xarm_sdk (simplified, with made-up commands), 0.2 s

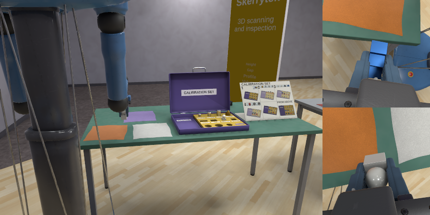R 451 -201 138, 0 0 -100, 0 -100 0, 34. L 451 158 131, 0 -64 -77, -100 0 0, 24. Base. Camera -937 -364 594, 96 -5 -29, -6 -100 -1
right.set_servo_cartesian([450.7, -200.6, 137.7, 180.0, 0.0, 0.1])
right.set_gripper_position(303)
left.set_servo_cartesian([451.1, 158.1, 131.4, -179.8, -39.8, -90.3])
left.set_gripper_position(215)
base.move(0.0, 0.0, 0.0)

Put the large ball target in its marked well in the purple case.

right.set_servo_cartesian([450.5, -199.6, 138.5, 179.9, 0.0, 0.1])
right.set_gripper_position(213)
left.set_servo_cartesian([450.9, 159.2, 131.6, -179.7, -39.9, -90.4])
left.set_gripper_position(0)
base.move(0.1, -20.0, 1.7)
